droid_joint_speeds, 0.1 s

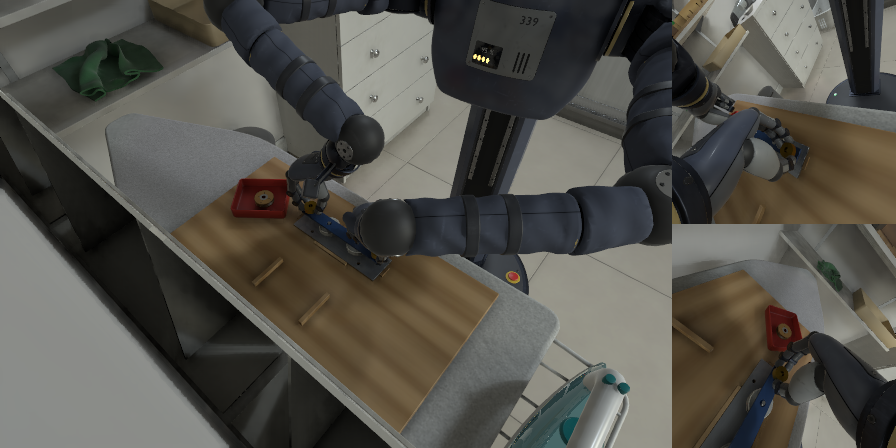R joints 100 33 -115 112 85 -105 171, 444 -217 934, 0 0 -100, -6 -100 0, 18, tips 15 30 124, 24 62 125, 6 64 125, -10 43 56, -22 41 51. L joints 80 10 -87 70 117 -81 -83, 473 -56 935, 0 0 -100, 76 65 0, 17, tips 15 -30 124, 24 -62 126, 6 -62 125, -10 -43 56, -22 -41 51. Torso joints 703. Base. Camera 859 129 1536, -52 -36 -78, -52 85 -5

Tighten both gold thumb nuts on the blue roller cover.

[0.02, 0.02, -0.01, 0.07, -0.06, 0.01, -0.07, 0.96, 0.000, 0.000, 0.000, 0.002, 0.014, 0.000, 0.000, 0.009, 0.005, 0.000, 0.000, 0.000, 0.000, 0.000, 0.000, -0.01, 0.03, 0.01, 0.04, -0.01, 0.06, 0.08, 0.97, 0.002, 0.016, 0.009, 0.000, 0.000, 0.000, 0.000, -0.014, 0.014, 0.000, 0.000, 0.000, 0.000, 0.000, 0.000, 0.000, 0.000, 0.000, 0.00]
